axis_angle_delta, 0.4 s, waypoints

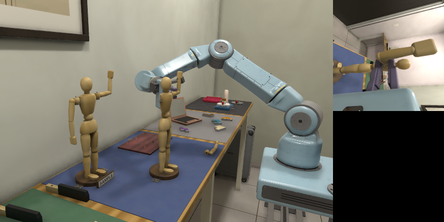R 483 241 1090, -84 55 -5, -5 2 100, 14. Base. Camera 159 1008 1223, 40 -88 -24, -91 -42 2

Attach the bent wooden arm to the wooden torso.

position: 0.0 0.1 0.0; rotation: 0.62 0.11 -0.78 0.6; gripper: 2.9
base: 0.0 0.1 0.0
